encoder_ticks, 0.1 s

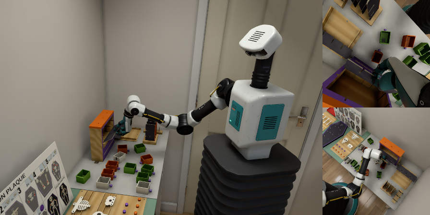R joints 26 28 90 21 -96 -162, 543 -468 153, 79 -29 -54, -51 19 -84, 0, tips 15 41 124, 24 54 125, 6 54 125, -10 43 56, -22 42 51. Torso joints 395. Base. Camera 595 779 831, -23 -89 -39, -97 23 5
2342,2371,3075,2289,954,208,0,15,41,124,24,54,125,6,54,125,-10,43,56,-22,42,51,395,0,0,2048

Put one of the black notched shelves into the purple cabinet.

2345,2367,3064,2285,962,204,0,16,53,119,22,47,123,5,48,123,-10,43,55,-21,41,51,395,0,0,2048
